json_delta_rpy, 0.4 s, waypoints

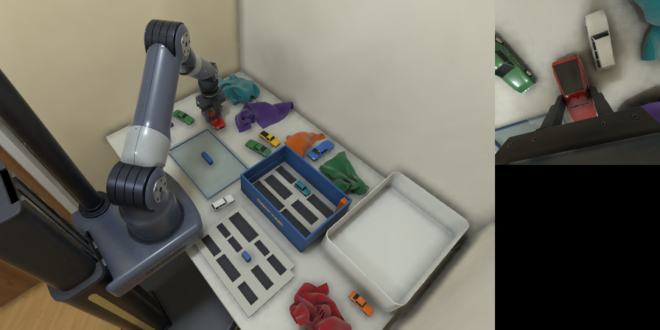R 486 337 826, 1 0 -100, 100 -5 1, 50. Base. Camera 25 -468 1690, 38 47 -80, 78 -63 -1

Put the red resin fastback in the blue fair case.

{"arm": {"position": {"x": 1.4, "y": -14.1, "z": 40.0}, "rotation": {"roll": -0.2, "pitch": 0.4, "yaw": -0.1}, "grip": 0.36}, "base": {"forward": 0.5, "left": -0.1, "turn_left": 0.0}}
